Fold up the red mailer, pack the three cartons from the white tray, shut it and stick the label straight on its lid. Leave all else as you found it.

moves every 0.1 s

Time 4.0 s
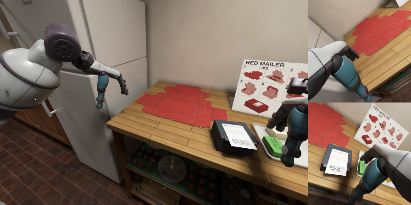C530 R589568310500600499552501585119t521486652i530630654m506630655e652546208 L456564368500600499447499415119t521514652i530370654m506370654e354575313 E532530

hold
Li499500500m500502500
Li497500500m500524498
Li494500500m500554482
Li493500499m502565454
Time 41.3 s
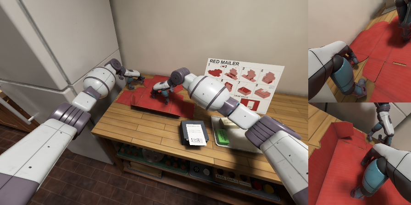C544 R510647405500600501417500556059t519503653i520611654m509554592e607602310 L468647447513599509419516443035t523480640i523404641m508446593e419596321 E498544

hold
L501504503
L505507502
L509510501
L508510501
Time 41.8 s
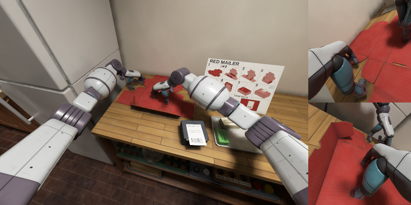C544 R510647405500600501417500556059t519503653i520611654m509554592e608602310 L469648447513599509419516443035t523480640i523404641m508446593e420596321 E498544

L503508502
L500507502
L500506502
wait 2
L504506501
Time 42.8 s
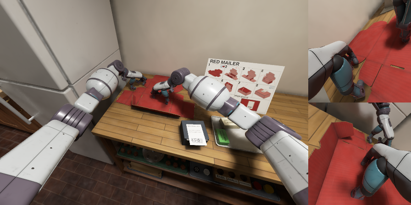C544 R510647405500600501417500556060t519502653i520611654m509554592e608602310 L472649447512599509419515443036t518482640i523404641m508446593e421597321 E498544

L508507501499500499500t507498500
Lt509497500
Lt511496499
L507508501
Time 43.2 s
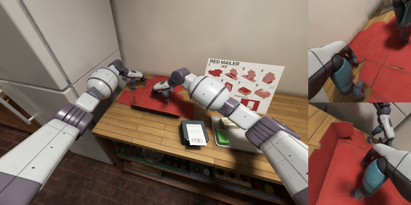C544 R510647405500600501417500556060t519502653i520611654m509554592e608602310 L472648447511599508419514444036t517482641i523404641m508446593e422597322 E498544

L506507501t513495498
L505506502
L505504502500499498500t514496498
L506500502501499497500t513496497
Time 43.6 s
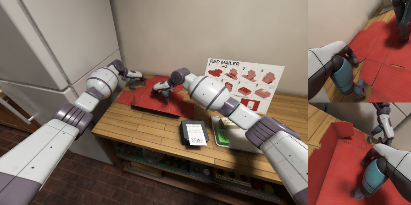C544 R510647405500600501417500556060t519502653i520610654m509554592e608602309 L471648447512599509418515444035t520481641i523404641m508446593e422596321 E498544

L507497501501499496500t513496497
L508494500501499496500
L510492499501498497500
L511491499501498497500t512496497
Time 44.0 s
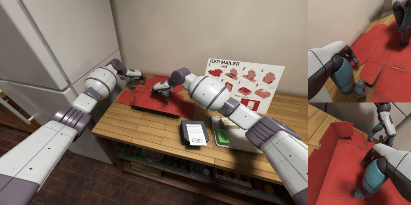C544 R510647405500600501417500556060t519501653i520610654m509554592e608602309 L472645446515598511419519445035t522480640i523404641m508446593e420597320 E498544

L513490499501498496500
L510490499502499496500t503499499
L506489500502499496500t493502502
L507491499t492503502
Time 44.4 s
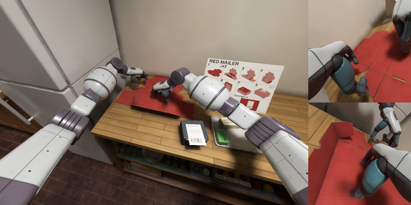C544 R510647405500600501417500556060t520503653i520611654m509554592e608602310 L476639445520597514420524445033t528479639i523404641m508446593e417600318 E498544

L512493498501500497500t494502502
L514494497502500496500
L512496498502500496500
R501521499 L506499500
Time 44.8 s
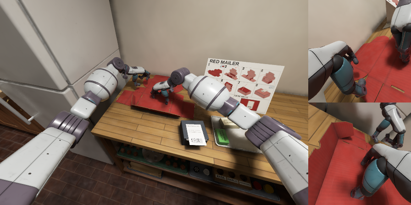C544 R510647405500600501417500556060t519502653i520611654m509554592e607602310 L480636444524596516422529445034t524480640i523404641m508446593e417603317 E498544

hold
hold
hold
L484500508499500501500
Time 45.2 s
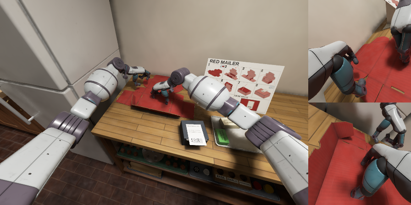C544 R510647405500600501417500556060t519502653i520611654m509554592e608602310 L481636444524596516422529445034t523480640i523404641m508446593e417603316 E498544

L469499513498499503500
L466511516495499507500
L477530512493500510500
L490537508494500508500
